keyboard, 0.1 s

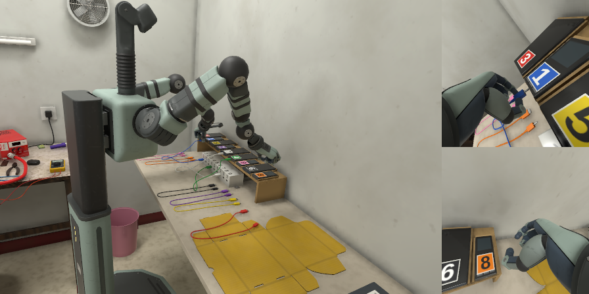R 233 447 1118, 12 87 48, 96 1 -27, 14, tips 14 21 90, 14 58 92, 6 36 62, -8 34 55. L -74 540 1595, 4 99 10, 54 7 -84, 2, tips 14 -28 91, 15 -48 92, 6 -37 53, -8 -36 47. Base. Camera 647, 3 33 94, 100 -8 0

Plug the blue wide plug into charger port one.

L> x2
